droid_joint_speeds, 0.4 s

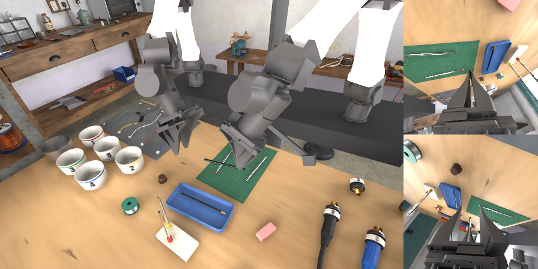R joints 25 22 103 29 65 -67, 452 -80 84, 19 55 -82, -96 -6 -26, 41. L joints 26 18 108 27 71 -56, 432 95 83, 24 -48 -84, 97 11 22, 5. Camera 763 246 474, -62 -48 -62, -55 83 -10

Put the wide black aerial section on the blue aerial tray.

[-0.09, -0.50, 0.45, 0.04, -0.03, -0.10, 0.40, -0.16, 0.65, -0.77, 0.10, -0.12, -0.26, 1.00]
